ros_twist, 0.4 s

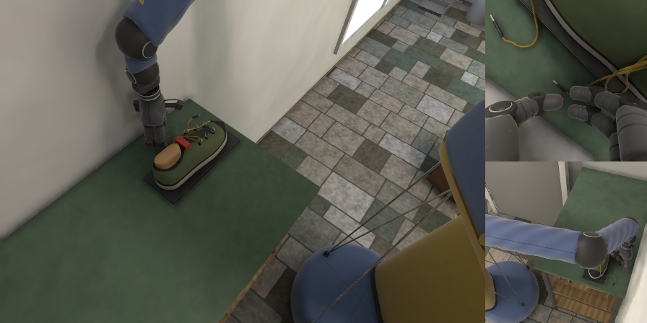R 822 -350 25, 0 1 -100, -5 100 1, 8, tips 0 -16 159, 15 14 160, -15 14 160. Base. Camera 585 218 792, -2 -54 -84, -100 -4 5

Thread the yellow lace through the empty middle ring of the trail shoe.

twist: {linear: {x: 0.004, y: -0.003, z: -0.016}, angular: {x: 0.00, y: 0.00, z: 0.10}}
gripper: {position: 0.008}
thumb: {thumb_x: 0.000, thumb_y: 0.000, thumb_z: 0.000}
index: {index_x: 0.000, index_y: 0.000, index_z: 0.000}
middle: {middle_x: 0.000, middle_y: 0.000, middle_z: 0.000}
cmd_vel: {linear: {x: 0.000, y: 0.000}, angular: {z: 0.000}}
